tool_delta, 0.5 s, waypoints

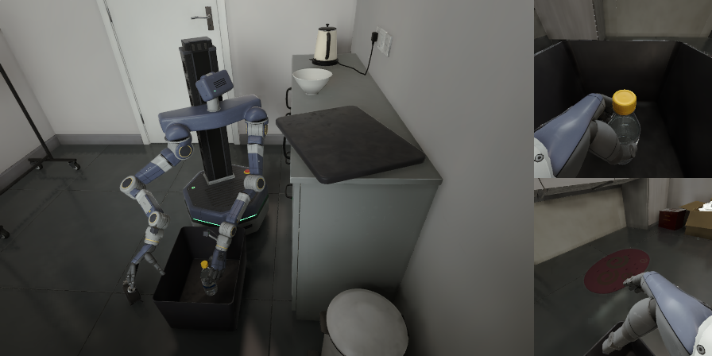R -517 994 701, 34 70 -63, -88 1 -47, 96, tips 15 -12 123, 21 106 124, 4 106 125, -13 107 122, -28 104 102. L -342 1208 873, -58 80 -14, -22 1 97, 55, tips 17 -15 124, 21 -84 125, 4 -85 125, -13 -80 121, -28 -83 109. Camera 1353, -2 59 81, 100 4 0

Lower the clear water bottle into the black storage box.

R500500501t500500500i500500500m500500500 L500501498500500500485t500480496i500511499m500506499r500502499l500500500
